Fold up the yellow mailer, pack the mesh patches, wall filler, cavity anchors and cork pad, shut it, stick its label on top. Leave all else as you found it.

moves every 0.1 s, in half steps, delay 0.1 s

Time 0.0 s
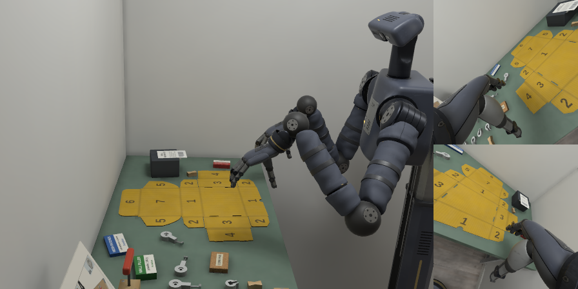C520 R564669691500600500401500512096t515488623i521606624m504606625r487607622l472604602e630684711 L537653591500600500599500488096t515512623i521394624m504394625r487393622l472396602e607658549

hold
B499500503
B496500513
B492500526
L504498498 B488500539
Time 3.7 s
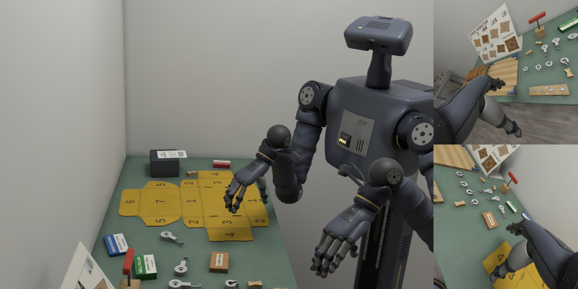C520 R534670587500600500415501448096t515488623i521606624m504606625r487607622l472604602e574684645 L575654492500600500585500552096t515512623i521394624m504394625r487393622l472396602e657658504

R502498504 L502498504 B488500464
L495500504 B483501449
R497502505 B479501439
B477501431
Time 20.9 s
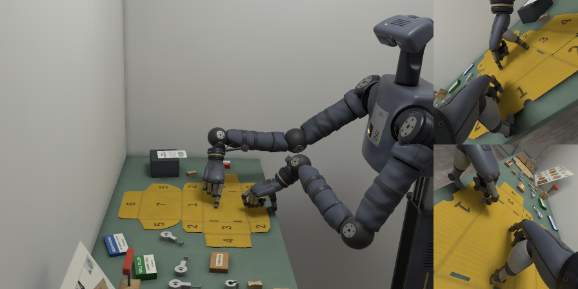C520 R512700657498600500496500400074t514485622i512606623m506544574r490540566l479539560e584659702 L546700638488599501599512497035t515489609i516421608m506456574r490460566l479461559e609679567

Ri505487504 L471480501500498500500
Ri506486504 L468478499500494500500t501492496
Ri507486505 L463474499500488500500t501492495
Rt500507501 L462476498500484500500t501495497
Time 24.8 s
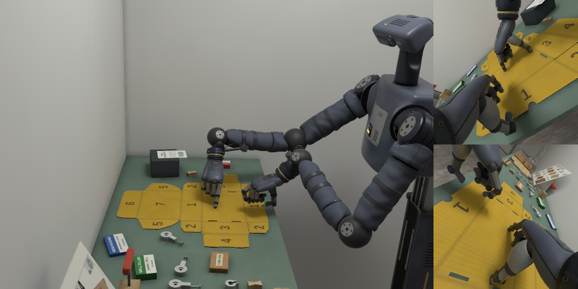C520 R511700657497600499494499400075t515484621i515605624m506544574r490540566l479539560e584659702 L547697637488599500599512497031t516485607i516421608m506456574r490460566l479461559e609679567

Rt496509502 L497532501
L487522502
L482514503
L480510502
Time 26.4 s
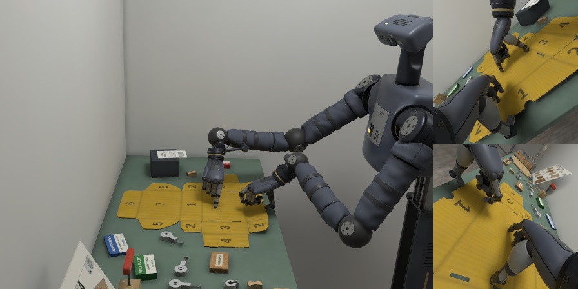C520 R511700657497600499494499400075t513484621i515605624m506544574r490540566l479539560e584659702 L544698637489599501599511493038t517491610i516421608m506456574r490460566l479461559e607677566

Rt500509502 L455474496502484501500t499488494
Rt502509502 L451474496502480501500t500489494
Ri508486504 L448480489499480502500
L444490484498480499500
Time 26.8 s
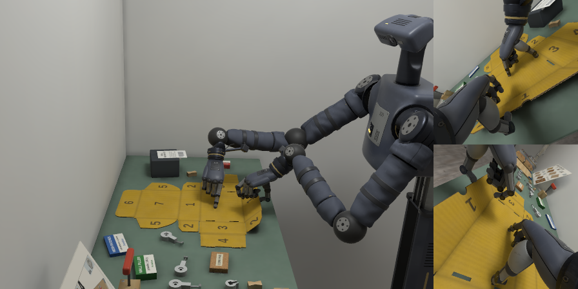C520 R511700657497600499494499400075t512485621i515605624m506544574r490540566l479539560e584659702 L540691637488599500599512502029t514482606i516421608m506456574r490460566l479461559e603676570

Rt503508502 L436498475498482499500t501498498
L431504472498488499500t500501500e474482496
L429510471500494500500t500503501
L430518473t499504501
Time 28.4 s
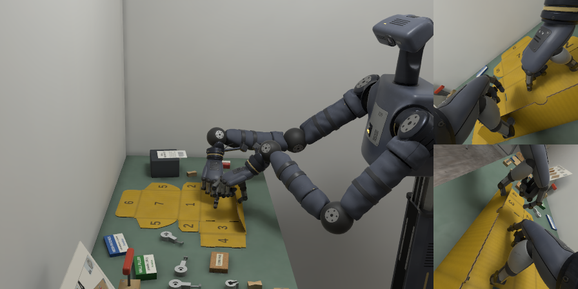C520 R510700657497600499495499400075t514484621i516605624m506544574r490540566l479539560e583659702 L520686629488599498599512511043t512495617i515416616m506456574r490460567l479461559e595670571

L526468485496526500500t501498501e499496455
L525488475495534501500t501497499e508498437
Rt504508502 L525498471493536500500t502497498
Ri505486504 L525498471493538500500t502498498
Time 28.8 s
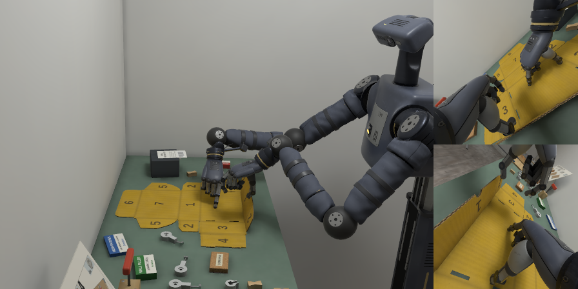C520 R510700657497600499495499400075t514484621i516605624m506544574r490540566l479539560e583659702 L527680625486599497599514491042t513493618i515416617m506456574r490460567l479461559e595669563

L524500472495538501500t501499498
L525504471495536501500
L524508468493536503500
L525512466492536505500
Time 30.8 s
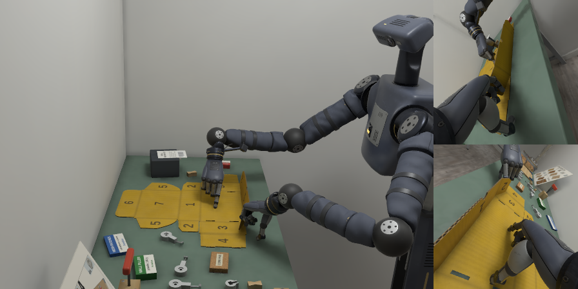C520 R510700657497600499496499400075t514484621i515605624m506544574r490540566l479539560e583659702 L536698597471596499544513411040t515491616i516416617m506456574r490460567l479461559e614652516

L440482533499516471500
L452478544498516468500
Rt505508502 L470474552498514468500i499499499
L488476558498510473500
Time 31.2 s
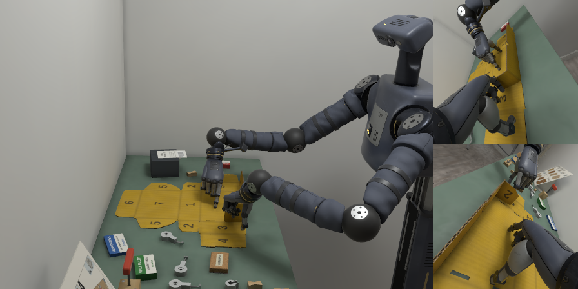C520 R510700657497600499496499400075t514484621i515605624m506544574r490540566l479539560e583659702 L527693604491600500535503406040t515491616i515416617m506456574r490460567l479461559e597649527

L506482560498506480500i500499499
L519492556499502486500
L533502550500500488500e492502514
L540510541i500499501e502506504
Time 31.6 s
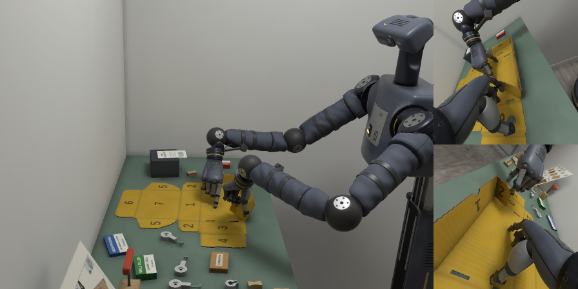C520 R510700657497600499496499400075t514484621i515605624m506544574r490540566l479539560e583659702 L531689616504600500531498405040t515491616i515416616m506456574r490460567l479461559e588647536

L541516529e511510497
Rt505508502 L534520521501500498500
L517514510i501499500
hold
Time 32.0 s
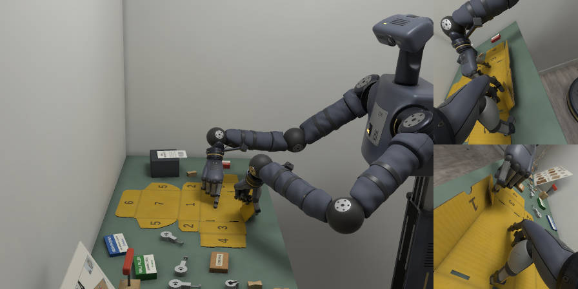C520 R510700657497600499496499400075t515484621i515605624m506544574r490540566l479539560e583659702 L540691622506600500531498405041t515491616i514415617m506456574r490460567l479461559e589649536

Li501500500
L492506502
hold
Rt506508502
L488504497t500496495i500506493
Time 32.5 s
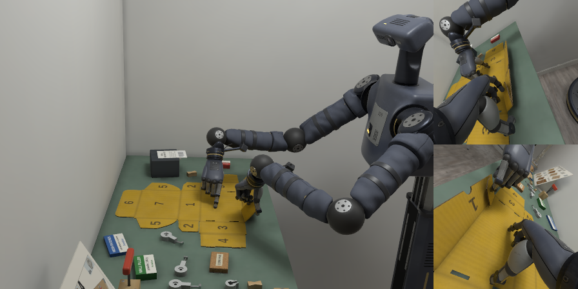C520 R510700657497600499496499400075t515484621i515605624m506544574r490540566l479539560e583659702 L541691622506600500531498405041t515491616i515415617m506456574r490460567l479461559e590649536

L470500488t501495493
L451490477499500502500t501495493i501505493
L442480469t500496499i500503500r500500499
L441470462500500504500t500492499i501508499m500500497r500500497l500500498
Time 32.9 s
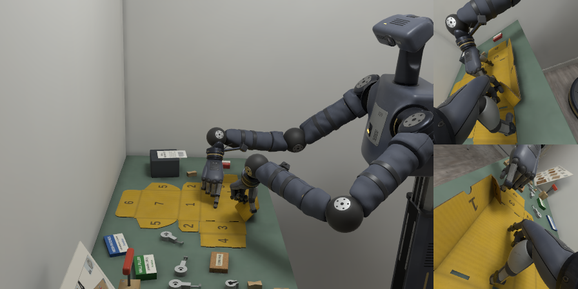C520 R510700657497600499496499400075t515484621i515605624m506544574r490540566l479539560e583659702 L535689618505600500531498405032t516486609i516421609m506456574r490460567l479461559e589648536

L443458458500500507500t500500499i500500499m500500501r500500499l500500501
L440460461502500508500r500500501l500500501
L419484472503500511500
L400510483504498512500
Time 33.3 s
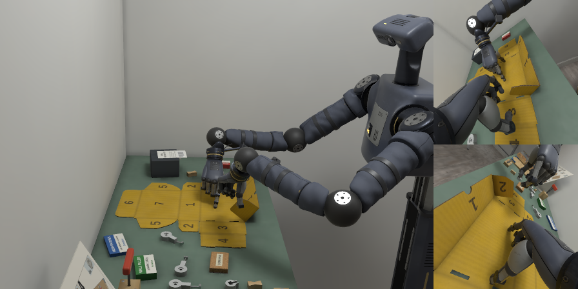C520 R510700657497600499496499400075t515484621i515605624m506544574r490540566l479539560e583659702 L523680610499600501531501405030t515484608i516423608m506456574r490460566l479461560e587643534

L391522487506498513500i500499500
L392526488505500515500
L394528489505500515500
L402538492503498514500
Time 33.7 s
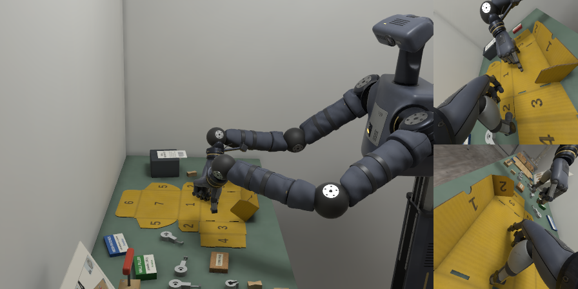C520 R510700657497600499496499400075t515484621i515605624m506544574r490540566l479539560e583659702 L501684607489599505531508405032t516485608i516421608m506456575r490460566l479461560e581642543

L427562493503498511500
L454576498
L477574500
L489556503
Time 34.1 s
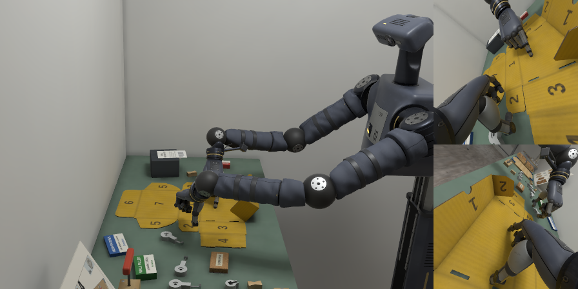C520 R510700657497600499496499400075t515484621i515605624m506544574r490540566l479539560e583659702 L489695606483598507531512406032t516485608i516421608m506456575r490460566l479461560e576642556

L493532500
hold
hold
hold
hold
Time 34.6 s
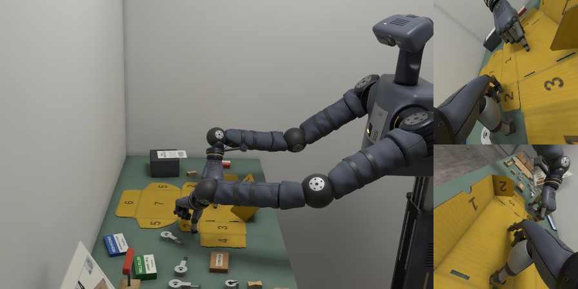C520 R510700657497600499496499400075t515484621i515605624m506544574r490540566l479539560e583659702 L489700605483598507531512406032t516485608i516421608m506456575r490460566l479461560e576644560

hold
L493508500
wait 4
R512558507
R512554507 L492508502
R512552507 L492516505
L495524509
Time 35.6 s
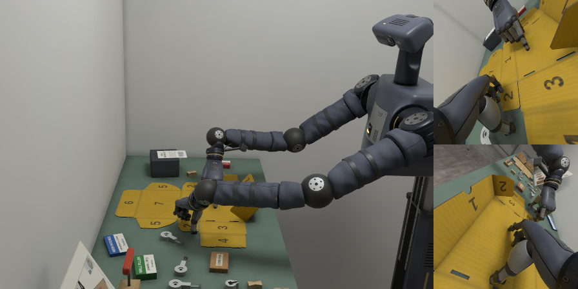C520 R510700657497600499496499400075t515485621i515605624m506544574r490540566l479539560e583659702 L488701605483598507531512406032t516485608i516421608m506456575r490460566l479461560e576644560

L497522512
Rt505508503 L496514514
Rt505508502 L493510515
L493508515t501500500
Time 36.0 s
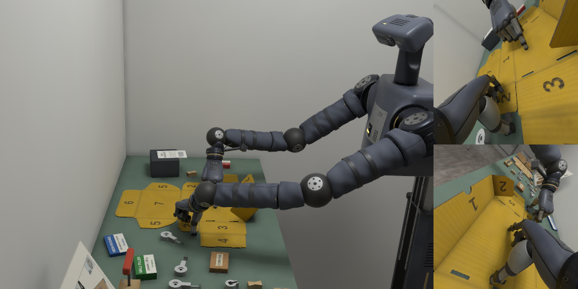C520 R510700657497600499496499400075t515484621i515605624m506544574r490540566l479539560e583659702 L488703607483598507531512406032t515485607i516421608m506456575r490460566l479461560e575644562

Rt505509503 L494502513
L494496513
Rt505508502 L496484514t501498500
Rt505508502 L495474516t502497499e500492484
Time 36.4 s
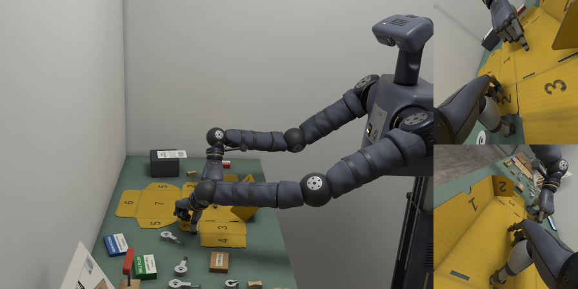C520 R510700657497600499496499400075t515484621i515604624m506544574r490540566l479539560e583659702 L488702608483598506531511406034t515487609i516421608m506456575r490460566l479461560e575644563

L495466523t502496499e497488486
L494462534t502495498e497486493
L493460550502496501500
L493464566503490499500t503494497
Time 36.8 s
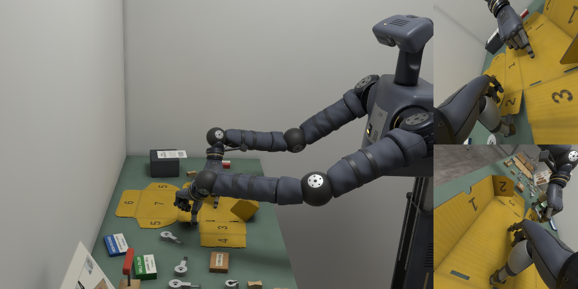C520 R510700657497600499496499400075t515484621i515605624m506544574r490540566l479539560e583659702 L488694611482598506532511406034t515488609i516421608m506456575r490460566l479461560e575642560

L490478574501480498500t503495498
Rt506507502 L489498580501472498500
R510552506 L486518573500466500500
L486524564500464500500
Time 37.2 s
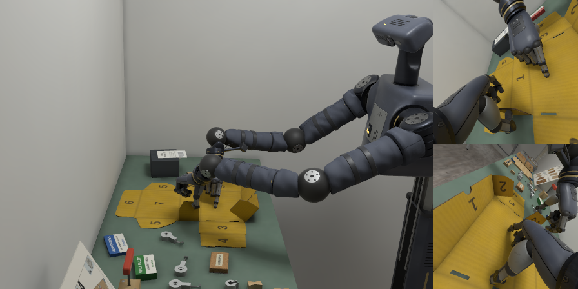C520 R510700657498600499496499400075t515485621i515605624m506544574r490540566l479539560e583659702 L487689626482598504546512412029t517482606i516421608m506456575r490460566l479461560e573641563

Ri505486504 L487538555500464500500
L487550544500468500500t500501501
L490554531500480500500
L494546517t499502501
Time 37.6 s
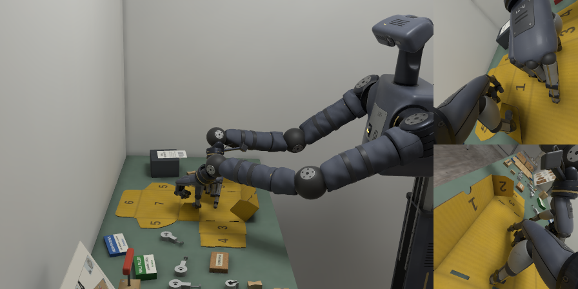C520 R510700657497600499496499400074t515485621i515605624m506544574r490540566l479539560e583659702 L486697636482598499566512426029t517482607i516421608m506456575r490460566l479461560e573643571

L496512502500504500500t499502501
L496476488500510500500
L495454474500516500500t499502500
L500454462500522500500
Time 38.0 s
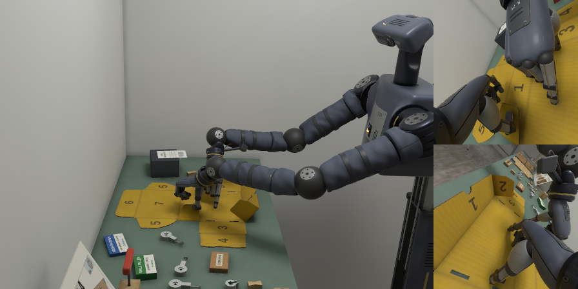C520 R510700657497600499496499400074t515485622i515605624m506544574r490540566l479539560e583659702 L486696635481598500563512424031t516484608i516421608m506456575r490460566l479461560e574644573

Rt505507502 L505460454501528498500
L509468447501534498500
L518474443500536496500
L528480440501536494500e508490449
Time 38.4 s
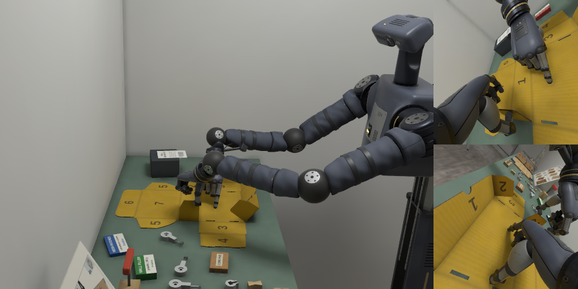C520 R510700657497600499496499400074t515485621i515605624m506544574r490540566l479539560e583659702 L489687625481598504545512412032t516485607i516421608m506456575r490460566l479461560e574641563

Rt504507502 L538486434501534494500t500499500e516494439
L545494427501530494500
L551510421501524494500
Rt504507501 L552524419501516494500
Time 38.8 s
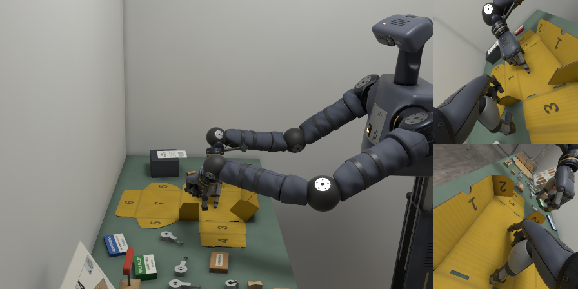C520 R510700657497600499496499400074t515485622i515605624m506544574r490540566l479539560e583659702 L499683610486599509524512404031t516485607i516421608m506456575r490460566l479461560e577641550

L553534417501512494500
L551538421499510497500
Rt505507502 L547554430498504503500
L539566444498500508500
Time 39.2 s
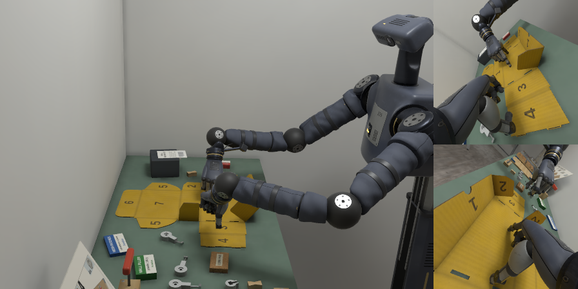C520 R510700657497600499496499400074t515485621i515605624m506544574r490540566l479539560e583659702 L511689593488599510516512402031t516485607i516421608m506456575r490460566l479461560e587645535

Rt505507502 L527562460498498511500e550518460
L516546474498498508500e536510473
Rt504507502 L507526488498498503500
L499512497
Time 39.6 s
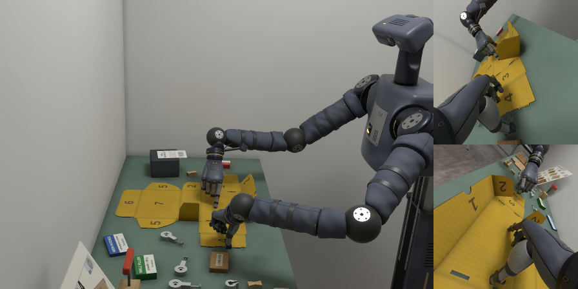C520 R510700657497600499496499400075t515484621i515605624m506544574r490540566l479539560e583659702 L517700585481598509516512402031t516485607i516421608m506456575r490460566l479461560e598649526

L492504502500500500500
Ri504486503
hold
Rt504508502 L495504501
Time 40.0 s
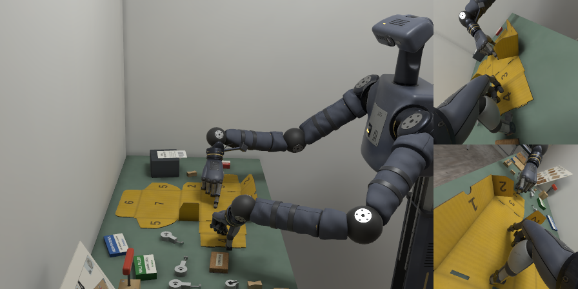C520 R511700657498600499496499400075t515484621i515605624m506544574r490540566l479539560e583659702 L517700584480598509516512402031t516485607i516421608m506456575r490460566l479461560e598650526

hold
L496504502
hold
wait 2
Ri505486504 L495514504
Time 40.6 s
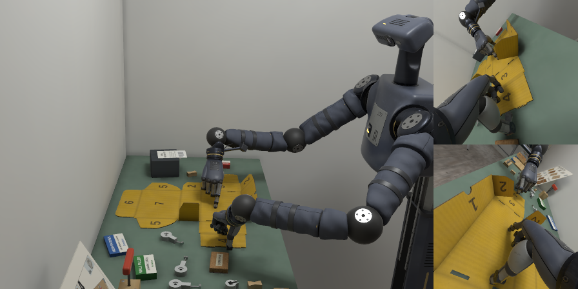C520 R511700657498600499496499400075t515484621i515605623m506544574r490540566l479539560e583659702 L517700585480598509516512402031t516485607i516421608m506456575r490460566l479461560e599650526

L495522509
L495522511
L493514512
L494508513
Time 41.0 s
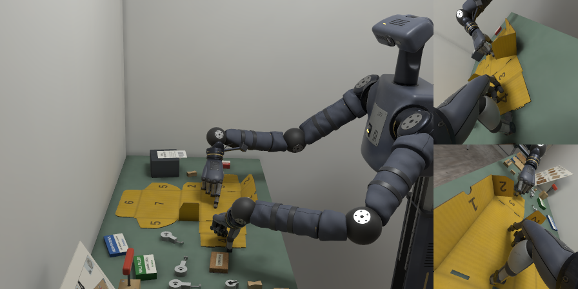C520 R511700657498600499496499400075t515485621i515605623m506544574r490540566l479539560e583659702 L517703586480598509516512402031t516485607i516421608m506456575r490460566l479461560e599651527

L496508514
L495504511t501501501
L494498513
L494490513
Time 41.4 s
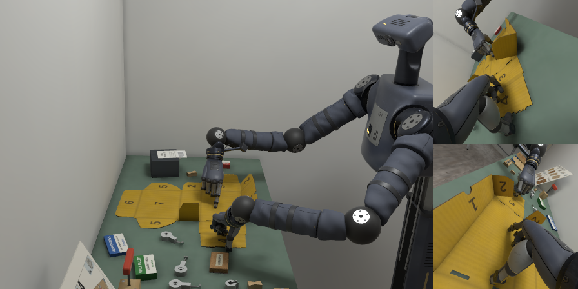C520 R511700657497600499496499400075t515485621i515605623m506544574r490540566l479539560e583659702 L517703587480598508516512402033t515486608i516421608m506456575r490460566l479461560e598651528

L494482513t501498499
L496476514
L497474517t501496498
L495472523
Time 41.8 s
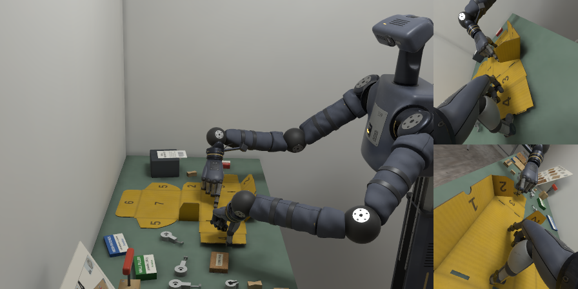C520 R511700657498600499496499400075t515484621i515605624m506544574r490540566l479539560e583659702 L517698588480598508516512402034t515488609i516421608m506456575r490460566l479461560e598650527

L494470529
L496470537t502495497
L495474539t501494497
L495492523
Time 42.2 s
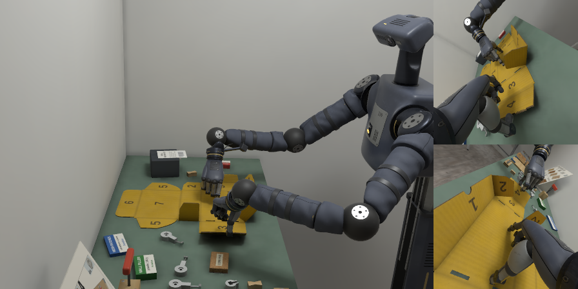C520 R511700657497600499496499400075t515484621i515605624m506544574r490540566l479539560e583659702 L517691592480598508516512402033t515487608i516421608m506456575r490460566l479461560e596648527

L494512494
L495530469
Rt504507501 L496540457503500499500
L494550468509500501500t501500500
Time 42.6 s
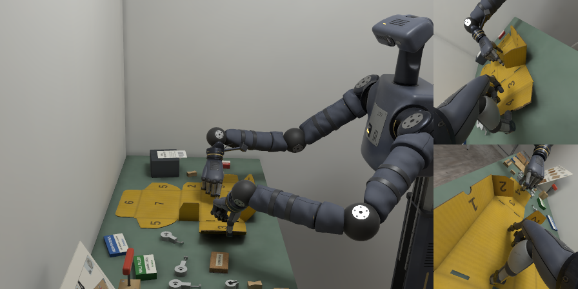C520 R511700657498600499496499400075t515485621i515605624m506544574r490540566l479539560e583659702 L517693589480598509516512402029t516482606i516421608m506456575r490460566l479461560e596648526

L490554489513500501500t500501501
Rt504507502 L491538515512500500500t500503501
L493514531506500501500t499503501
R511552505 L494502525
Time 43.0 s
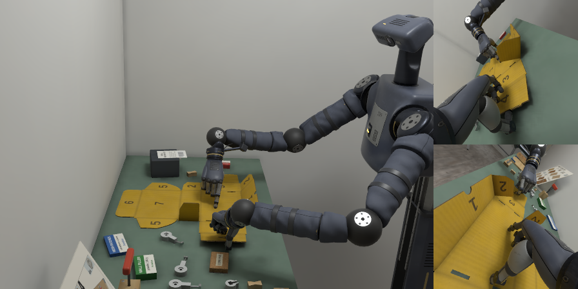C520 R511700657498600499496499400075t515485621i515606623m506544574r490540566l479539560e583659702 L517701588479596517516520403030t516484607i516421608m506456575r490460566l479461560e599652528

Rt504508502
R512552507 L493504503
hold
Rt504508502 L495502501t500497499i500503499e498494496
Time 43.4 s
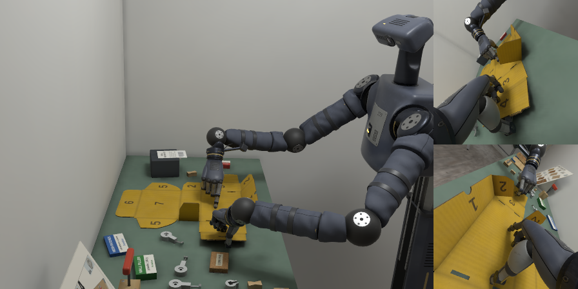C520 R511700657498600499496499400075t515485621i515606623m506544574r490540566l479539560e583659702 L517701591479596517515520403032t516485607i516421608m506456575r490460566l479461560e599653529

L495490509t501495499i501505499e494490494
Rt504509502 L494478517
L494480517498500499500i501505500
L494488510497500498500t500501500i501505500
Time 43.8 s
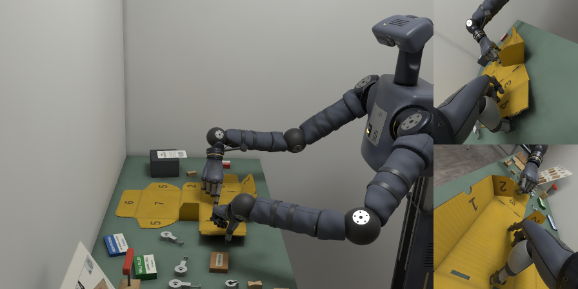C520 R511700657498600499496499400075t515485621i515606623m506544574r490540566l479539560e583659702 L517698592479596517515520403026t516481607i517426607m506456575r490460566l479461560e598652528

L494494506495500497500i500505500
L495494504i500505500
L496494507496500500500i500505500
L496496507494500499500i501505500
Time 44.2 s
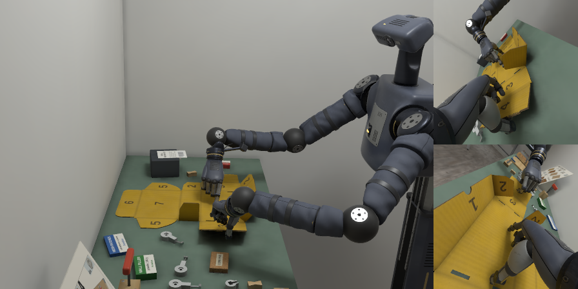C520 R511700657498600499496499400075t515485621i515606623m506544574r490540566l479539560e583659702 L517695593480597514516517403024t516483607i517432608m506456575r490460566l479461560e597650528

L494496506i501505500
L494496506497500498500i501505500
L495496509496500500500i500505500
Rt504509503 L494496510494500499500i500505500
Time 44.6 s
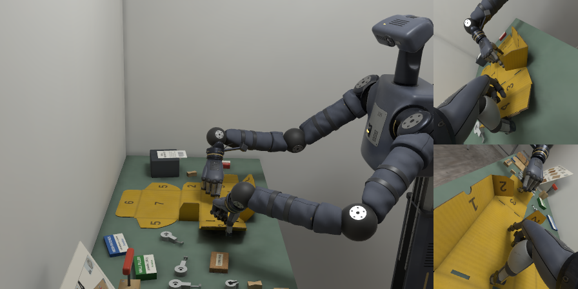C520 R511700657498600499496499400075t515485621i515606623m506544574r490540566l479539560e583659702 L517694594480597511516514402021t516483607i518438608m506456575r490460566l479461560e596649528

L494496510i500505500
L495498511495500497500i501505500
L495500511494500499500i501505500
L495500511494500499500i501505500
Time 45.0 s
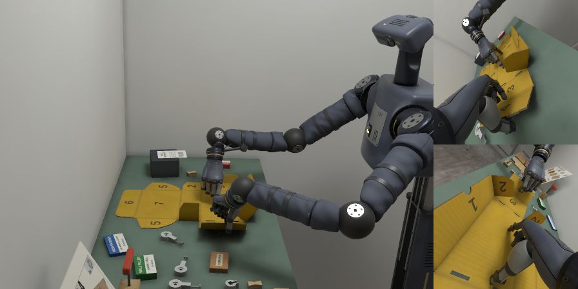C520 R511700657498600499496499400075t514484621i515605624m506544574r490540566l479539560e583659702 L517692596481598507516510402018t516483607i519444608m506456575r490460566l479461560e594648529

L495500511t500499500i500503500
L494498513497500498500t500496499i500501498m500500499r500500499l500500499
L494484510t500493498i500502497m500500497r500500497l500500497
Rt505509502 L494466510t501491498i501505496l501500497
